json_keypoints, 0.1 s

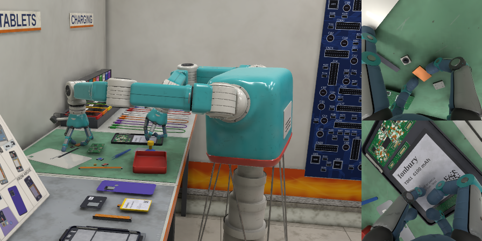R 408 53 820, 35 13 -93, -87 -31 -37, 5, tips 0 0 123, 19 0 91, 0 19 91, -19 0 91. L 624 220 804, -1 1 -100, 100 0 -1, 22, tips 0 18 112, 89 0 115, 0 -17 112, -88 0 115. Base. Camera -283 1464 1303, 35 -90 -25, -93 -38 4
{"right": {"points": [366.5, 37.2, 931.2, 419.5, 56.5, 824.6, 397.3, 48.6, 815.1], "thumb": [0.0, 0.3, 123.0], "index": [19.4, 0.0, 91.2], "middle": [0.0, 19.1, 91.2], "ring": [-19.3, 0.0, 91.3]}, "left": {"points": [624.3, 219.0, 924.1, 644.6, 219.6, 804.0, 602.6, 219.7, 804.2], "thumb": [0.0, 18.2, 112.0], "index": [88.8, 0.0, 114.5], "middle": [0.0, -17.1, 111.9], "ring": [-88.0, 0.0, 114.5]}, "base": [0.0, 0.0, 0.000]}

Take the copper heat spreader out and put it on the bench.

{"right": {"points": [368.3, 36.3, 916.6, 420.4, 54.5, 809.2, 395.9, 45.7, 799.4], "thumb": [0.0, -2.0, 124.8], "index": [19.0, 0.0, 91.7], "middle": [0.0, 19.7, 91.5], "ring": [-19.0, 0.0, 91.8]}, "left": {"points": [625.5, 221.0, 920.0, 646.3, 220.8, 799.8, 602.4, 220.8, 800.2], "thumb": [0.0, 19.1, 112.0], "index": [82.7, 0.0, 118.6], "middle": [0.0, -18.4, 111.9], "ring": [-85.1, 0.0, 116.6]}}
